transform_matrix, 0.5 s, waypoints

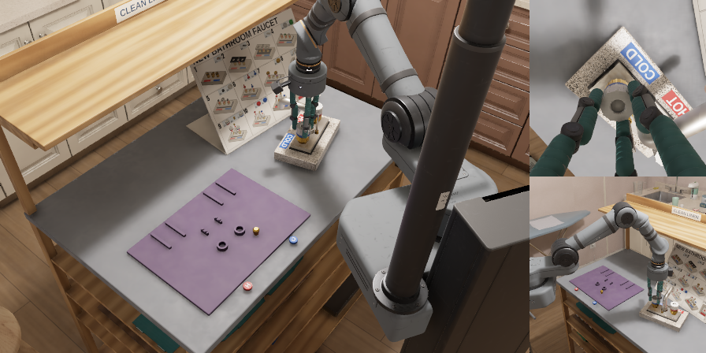R 631 50 102, 0 0 -100, 68 73 0, 37. Base. Camera -472 540 1072, 68 -23 -70, -32 -95 0
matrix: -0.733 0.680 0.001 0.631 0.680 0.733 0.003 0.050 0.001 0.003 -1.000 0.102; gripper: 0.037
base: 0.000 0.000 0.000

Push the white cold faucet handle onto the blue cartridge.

matrix: -0.734 0.679 -0.003 0.631 0.679 0.734 0.001 0.050 0.003 -0.002 -1.000 0.097; gripper: 0.025
